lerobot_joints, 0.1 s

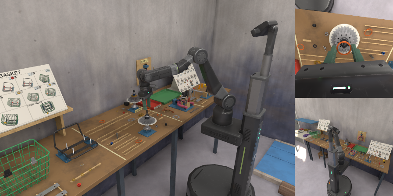R joints -59 43 56 4 85 48, 403 482 199, -10 -3 -99, -18 98 -1, 42. Torso joints 445. Base. Camera -466 1502 812, 60 -71 -38, -77 -64 -1
{"j1.pos": -59.2, "j2.pos": 43.1, "j3.pos": 56.0, "j4.pos": 4.3, "j5.pos": 85.3, "j6.pos": 48.1, "grip.pos": 38, "t1.pos": 444.8, "forward.pos": 0.0, "left.pos": 0.0, "turn_left.pos": 0.0}

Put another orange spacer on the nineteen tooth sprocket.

{"j1.pos": -59.3, "j2.pos": 44.3, "j3.pos": 57.6, "j4.pos": 4.4, "j5.pos": 82.3, "j6.pos": 47.9, "grip.pos": 28, "t1.pos": 444.8, "forward.pos": 0.0, "left.pos": -0.1, "turn_left.pos": 0.0}
